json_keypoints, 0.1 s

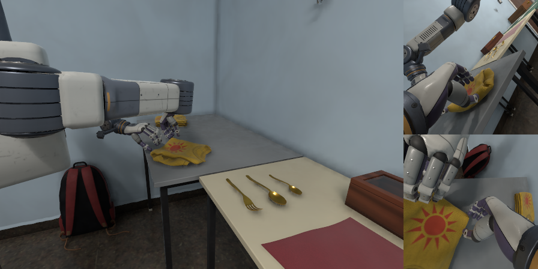R 599 132 839, 22 -29 -93, -25 90 -35, 36, tips 15 21 124, 21 72 125, 4 72 125, -12 73 122, -27 74 109. L 460 94 832, 39 -53 -75, -28 71 -64, 35, tips 15 -22 124, 21 -72 126, 4 -72 125, -13 -72 122, -27 -75 109. Camera 36 -628 1142, 67 68 -31, 71 -70 0
{"right": {"points": [572.0, 167.3, 950.4, 605.7, 106.6, 848.5, 591.7, 157.5, 829.1], "thumb": [15.1, 21.1, 124.2], "index": [20.7, 72.3, 125.1], "middle": [3.9, 72.3, 125.2], "ring": [-12.5, 72.6, 121.6], "little": [-27.2, 74.5, 109.4]}, "left": {"points": [413.1, 157.4, 922.9, 452.4, 113.8, 814.7, 467.9, 74.4, 850.3], "thumb": [15.1, -21.6, 124.4], "index": [21.0, -71.9, 125.6], "middle": [4.1, -72.0, 125.4], "ring": [-12.8, -72.4, 121.8], "little": [-27.3, -74.6, 109.1]}}

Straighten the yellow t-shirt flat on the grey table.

{"right": {"points": [570.1, 159.7, 965.7, 608.1, 109.5, 859.7, 596.9, 162.5, 845.5], "thumb": [15.3, 20.4, 124.1], "index": [20.8, 72.5, 125.2], "ring": [-12.2, 72.5, 122.0], "little": [-27.0, 74.6, 109.0]}, "left": {"points": [410.5, 166.6, 935.6, 449.6, 123.1, 827.2, 465.2, 83.7, 862.7], "thumb": [14.8, -20.8, 124.3], "index": [21.1, -71.9, 125.6], "middle": [4.1, -72.7, 125.2], "ring": [-12.0, -72.7, 121.6], "little": [-27.2, -75.0, 109.4]}}
